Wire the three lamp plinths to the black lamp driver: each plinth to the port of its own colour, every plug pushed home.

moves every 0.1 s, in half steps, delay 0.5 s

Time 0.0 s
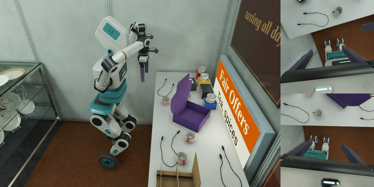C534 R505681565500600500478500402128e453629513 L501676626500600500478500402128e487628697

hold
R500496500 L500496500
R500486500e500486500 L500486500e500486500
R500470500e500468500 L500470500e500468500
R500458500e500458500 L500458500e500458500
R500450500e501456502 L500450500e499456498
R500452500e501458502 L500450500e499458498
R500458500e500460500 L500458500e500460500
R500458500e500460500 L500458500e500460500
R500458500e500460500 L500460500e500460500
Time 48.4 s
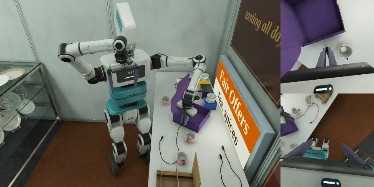C534 R476651476500600500408500460128e403598488 L573736497500599513564510424010e600649554

L566496582515524500500
L561498585515524500500e505508565
L556500591515524502500
L547502595516524504500
L539506597516522506500
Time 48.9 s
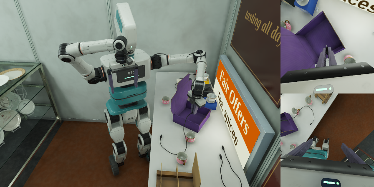C534 R476651476500600500408500460128e404598488 L593726514505597522545517412010e604646570

L535516596516522506500
L532530593519522507500
L528546586519522507500
L525560576517522508500
L521566563517520510500
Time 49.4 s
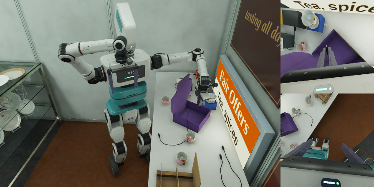C534 R476651476500600500408500460128e403598488 L608726539508594533523530408010e605651589

L518564549515516508500
L513550532510512506500
L507534519505508505500
L504518507503504503500
hold
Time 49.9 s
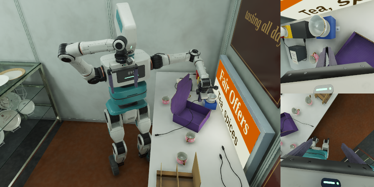C534 R476651476500600500408500460128e403598488 L616738563509589546501546411010e603659604

L500500500
hold
hold
hold
hold
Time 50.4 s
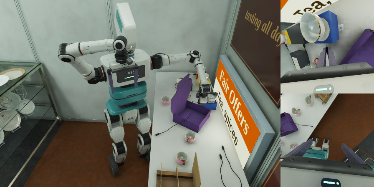C534 R476651476500600500408500460128e403598488 L618748569508585552491552415010e603660602

L505500496499500498500
L511502495
L514502496
L514500498
L514500498
L516500500499502498500
L522500498501502496500
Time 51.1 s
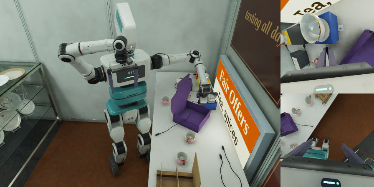C534 R476651476500600500408500460128e404598488 L619748569509585551492552415010e603660602

L529502498500504492500
L534500497499504490500
L539500498499506488500
L534500497
L537500498
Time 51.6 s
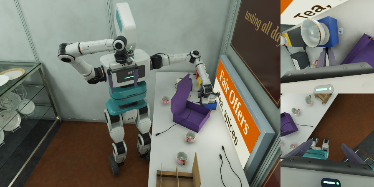C534 R476651476500600500408500460128e403598488 L621748568508585551491552415010e603659601

L537500498499504488500
hold
hold
hold
L520500499500502492500
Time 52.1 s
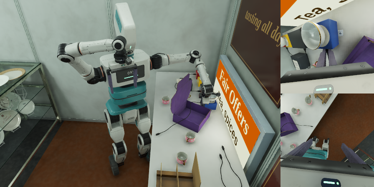C534 R475651476500600500408500460128e403598488 L623749568510585551491552415010e604659600

L506498500501500496500
L500498500500500500500
L496498501500500500510
L498498501
L502498499
L500498500501500498500
L500498500
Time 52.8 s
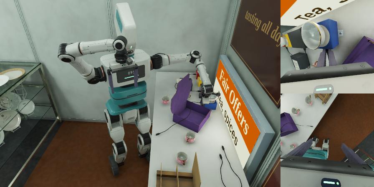C534 R476651476500600500408500460128e404598488 L623749568510585551492552415010e604659600

L500500500500500500500
hold
hold
hold
L497482490
